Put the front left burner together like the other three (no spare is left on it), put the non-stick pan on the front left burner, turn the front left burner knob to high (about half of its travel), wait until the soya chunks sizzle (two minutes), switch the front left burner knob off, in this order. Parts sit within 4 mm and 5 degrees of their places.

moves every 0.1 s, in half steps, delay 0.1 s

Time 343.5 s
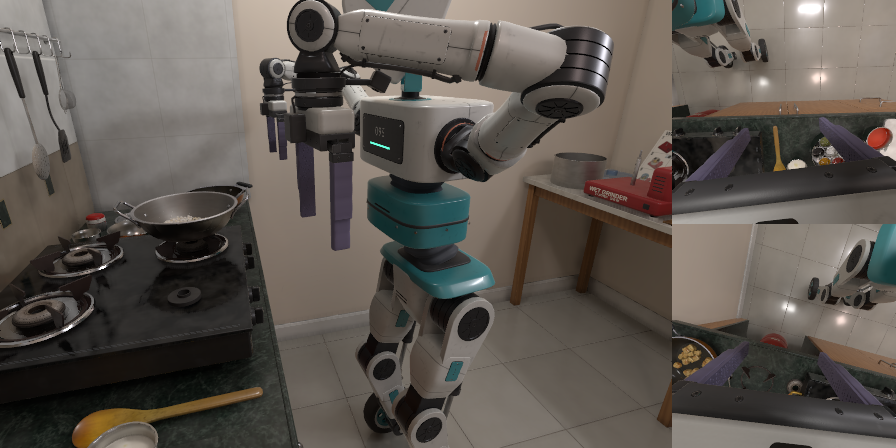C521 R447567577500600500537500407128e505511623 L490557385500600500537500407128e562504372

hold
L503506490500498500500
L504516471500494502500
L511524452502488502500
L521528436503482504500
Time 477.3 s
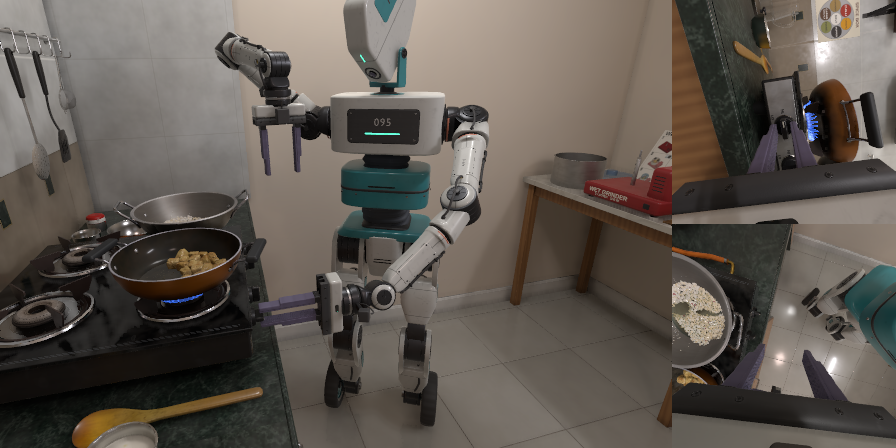C521 R459565509500600500593500538069e419487572 L453622426403501474499400500024e571580478

hold
hold
hold
hold
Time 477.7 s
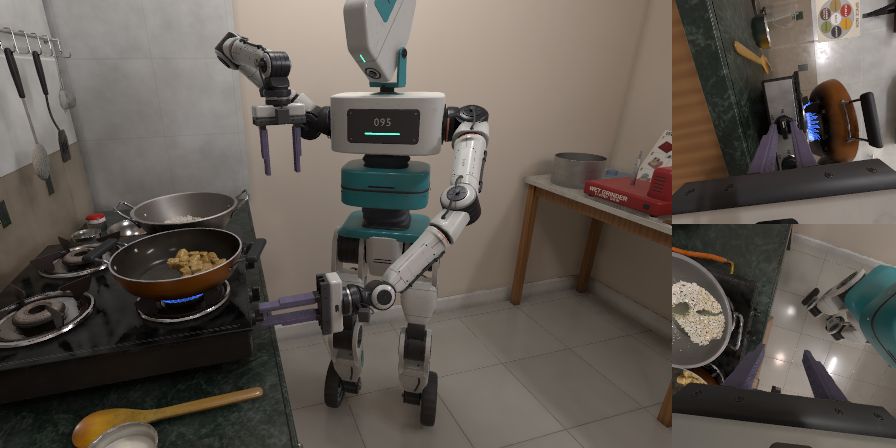C521 R459565509500600500593500538069e419487572 L453622426403501474499400500024e571580478

hold
hold
hold
hold
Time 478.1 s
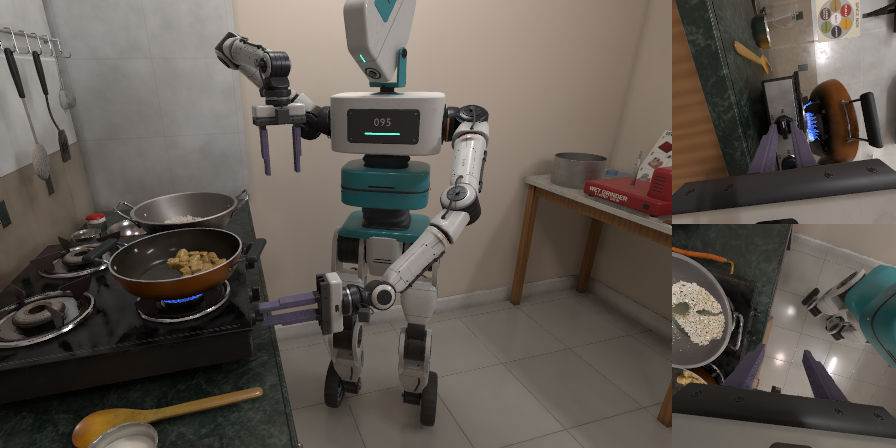C521 R459565509500600500593500538069e419487572 L453622426403501474499400500024e571580478

hold
hold
hold
hold
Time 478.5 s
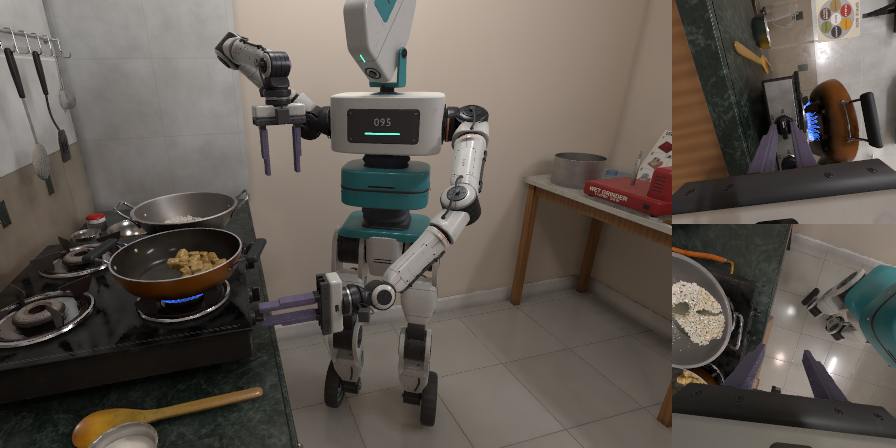C521 R459565509500600500593500538069e419487572 L453622426403501474499400500024e571580478

hold
hold
hold
hold
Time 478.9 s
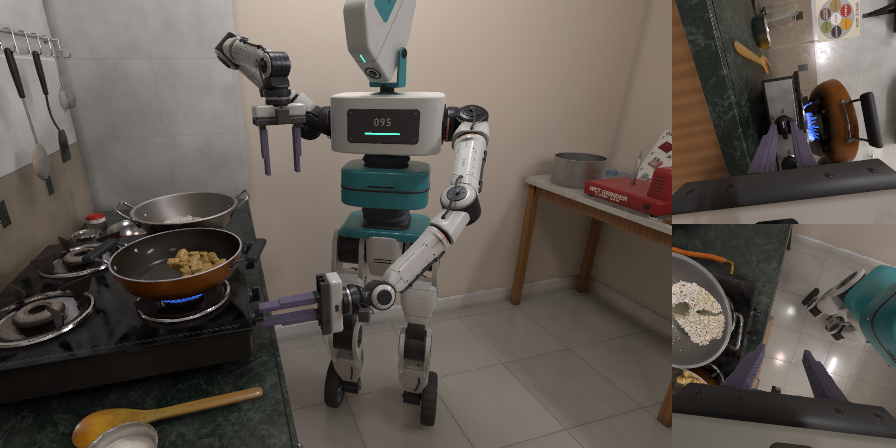C521 R459565509500600500593500538069e419487572 L453622426403501474499400500024e571580478

hold
hold
hold
hold
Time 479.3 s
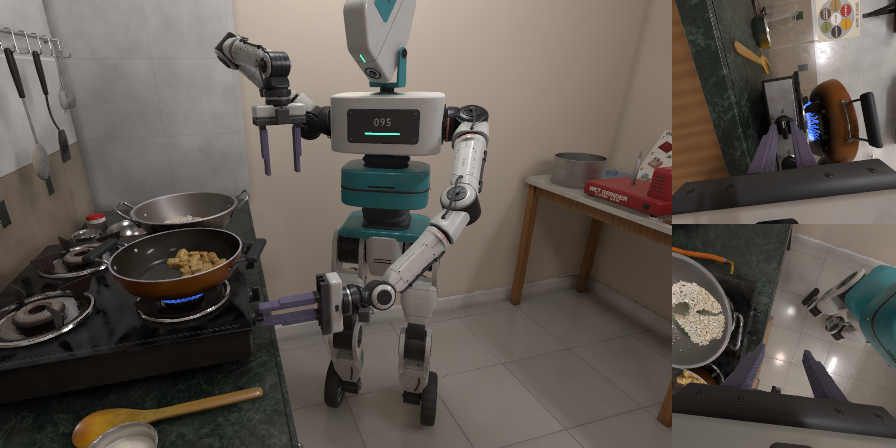C521 R459565509500600500593500538069e419487572 L453622426403501474499400500024e571580478

hold
hold
hold
hold
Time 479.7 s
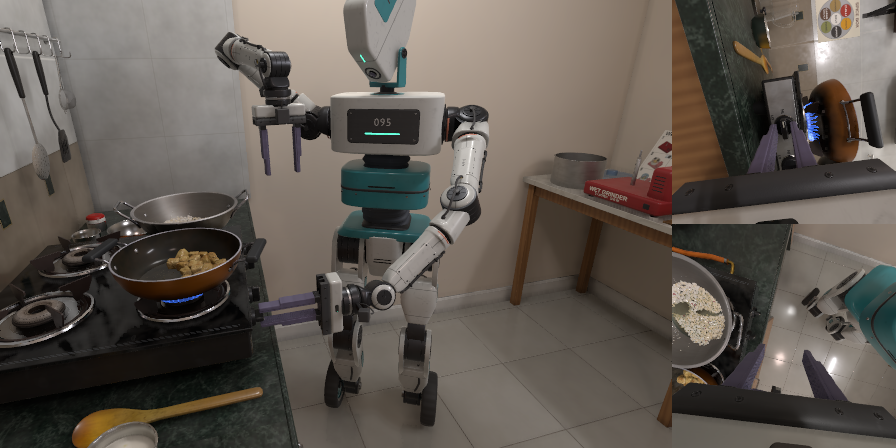C521 R459565509500600500593500538069e419487572 L453622426403501474499400500024e571580478

hold
hold
hold
hold
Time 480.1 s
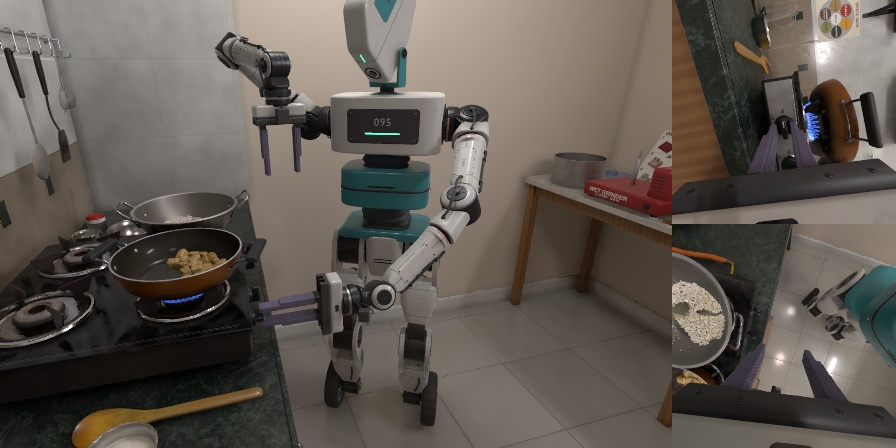C521 R459565509500600500593500538069e419487572 L453622426403501474499400500024e571580478

hold
hold
hold
hold
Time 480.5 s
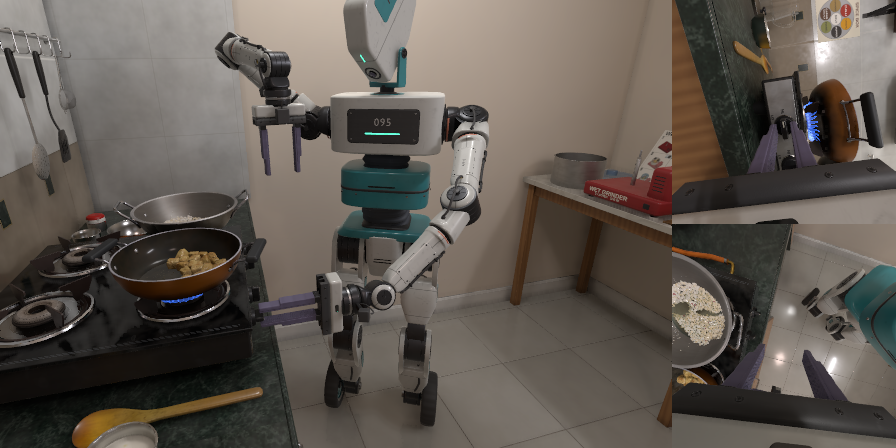C521 R459565509500600500593500538069e419487572 L453622426403501474499400500024e571580478

hold
hold
hold
hold
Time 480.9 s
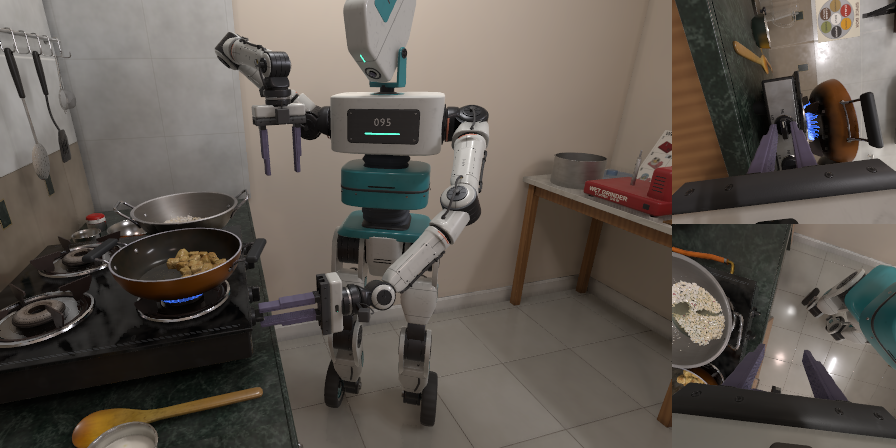C521 R459565509500600500593500538069e419487572 L453622426403501474499400500024e571580478

hold
hold
hold
hold
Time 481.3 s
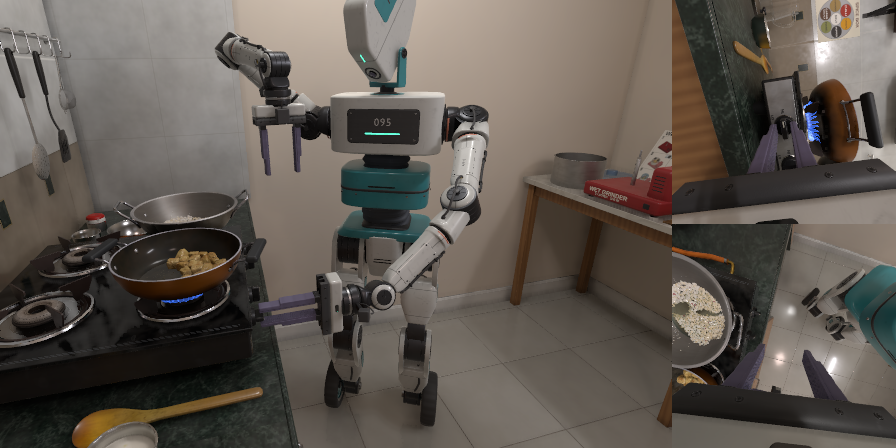C521 R459565509500600500593500538069e419487572 L453622426403501474499400500024e571580478

hold
hold
hold
hold
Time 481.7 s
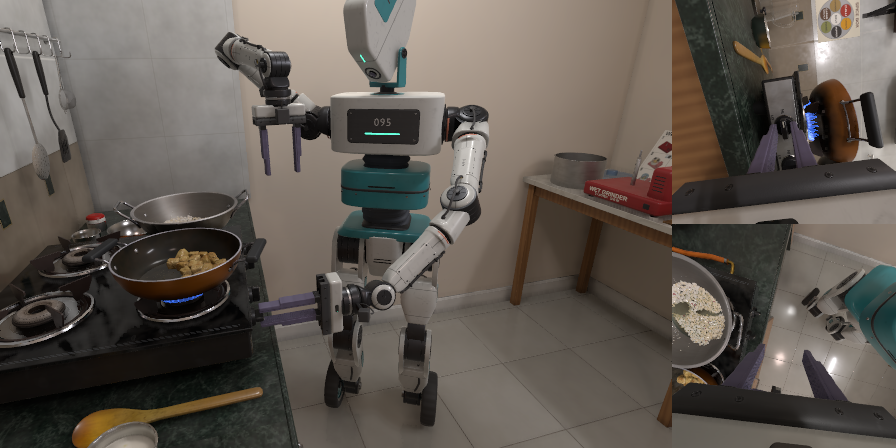C521 R459565509500600500593500538069e419487572 L453622426403501474499400500024e571580478

hold
hold
hold
hold
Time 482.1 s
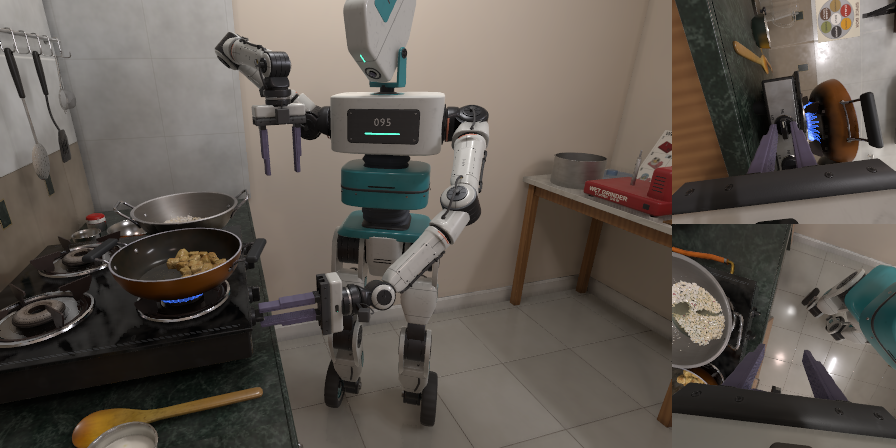C521 R459565509500600500593500538069e419487572 L453622426403501474499400500024e571580478

hold
hold
hold
hold
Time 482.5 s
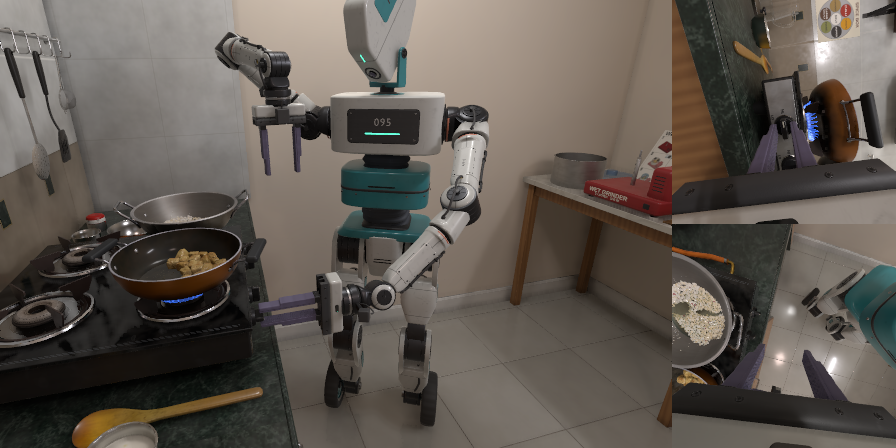C521 R459565509500600500593500538069e419487572 L453622426403501474499400500024e571580478

hold
hold
hold
hold
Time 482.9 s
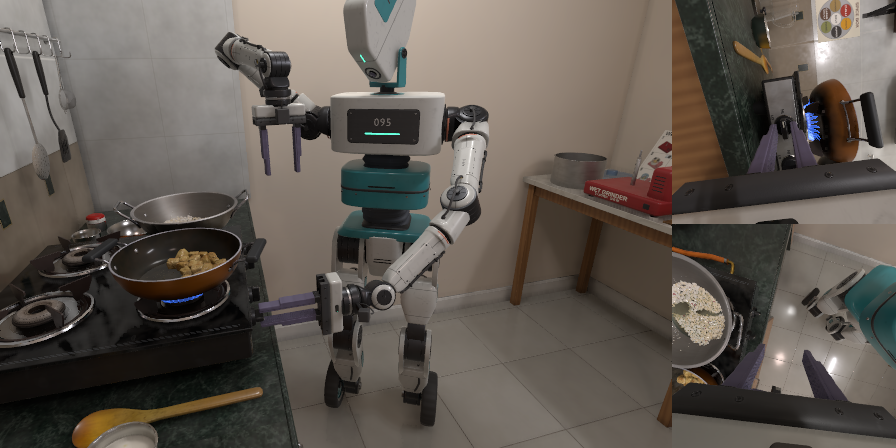C521 R459565509500600500593500538069e419487572 L453622426403501474499400500024e571580478

hold
hold
hold
hold
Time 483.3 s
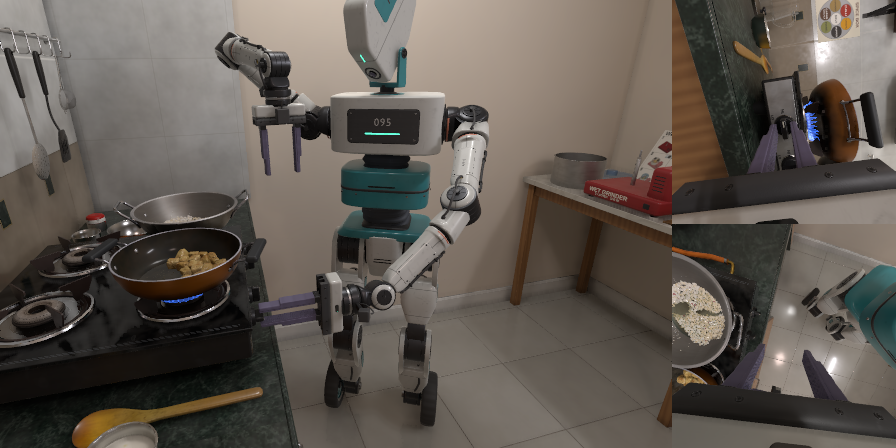C521 R459565509500600500593500538069e419487572 L453622426403501474499400500024e571580478

hold
hold
hold
hold
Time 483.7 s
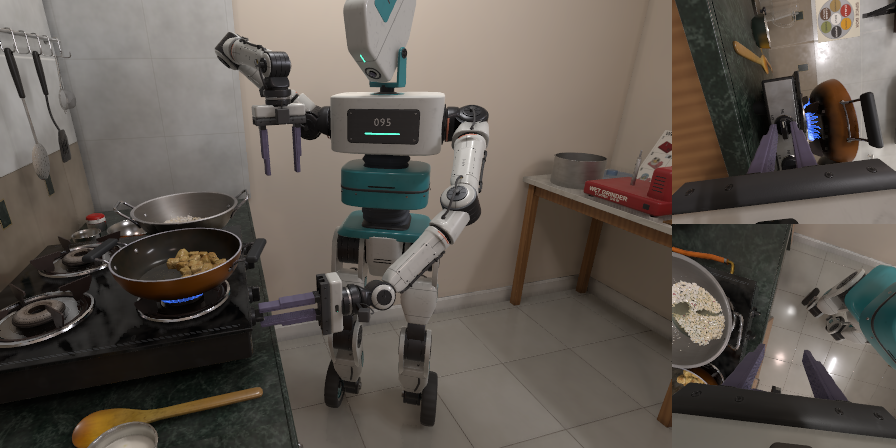C521 R459565509500600500593500538069e419487572 L453622426403501474499400500024e571580478

hold
hold
hold
hold
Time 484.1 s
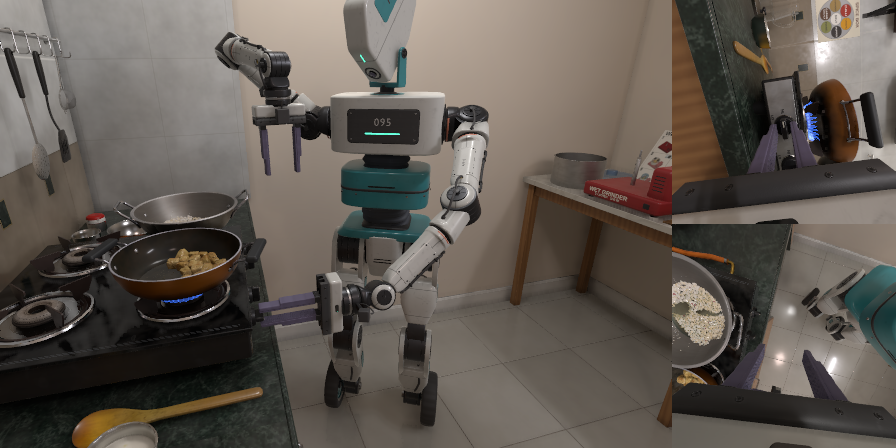C521 R459565509500600500593500538069e419487572 L453622426403501474499400500024e571580478

hold
hold
hold
hold
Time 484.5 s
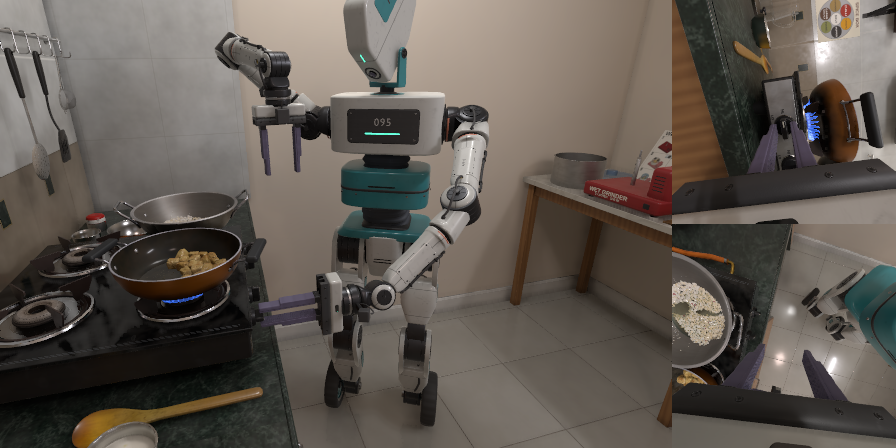C521 R459565509500600500593500538069e419487572 L453622426403501474499400500024e571580478

hold
hold
hold
hold
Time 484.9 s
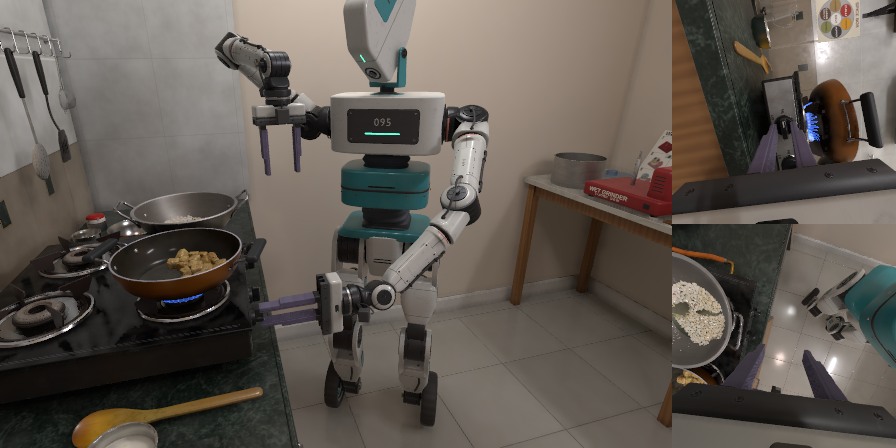C521 R459565509500600500593500538069e419487572 L453622426403501474499400500024e571580478

hold
hold
hold
hold
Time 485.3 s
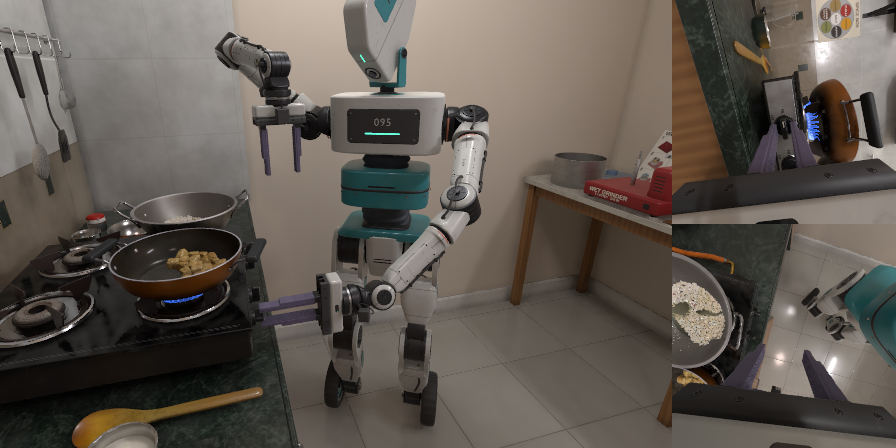C521 R459565509500600500593500538069e419487572 L453622426403501474499400500024e571580478

hold
hold
hold
hold
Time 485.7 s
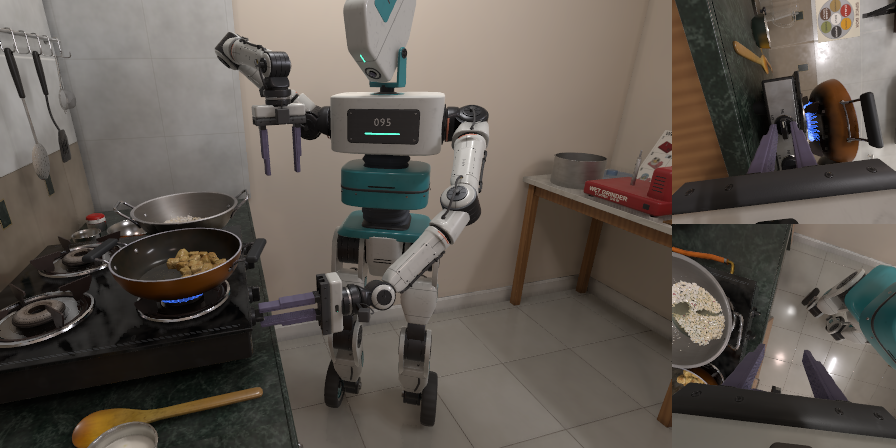C521 R459565509500600500593500538069e419487572 L453622426403501474499400500024e571580478

hold
hold
hold
hold
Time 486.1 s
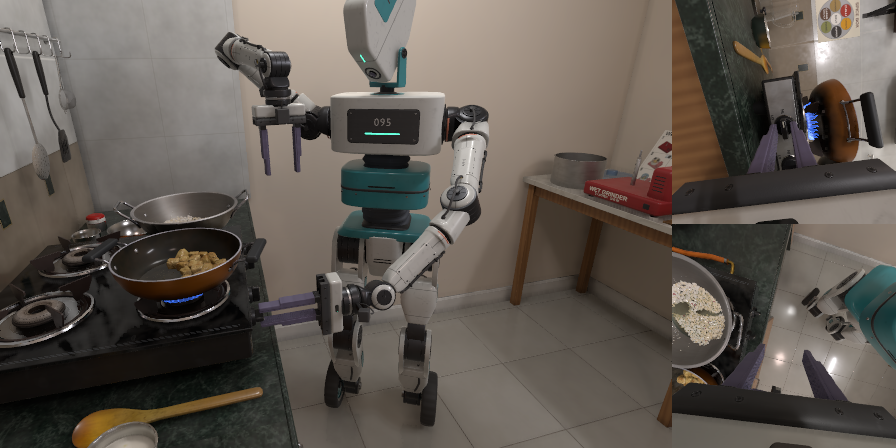C521 R459565509500600500593500538069e419487572 L453622426403501474499400500024e571580478

hold
hold
hold
hold
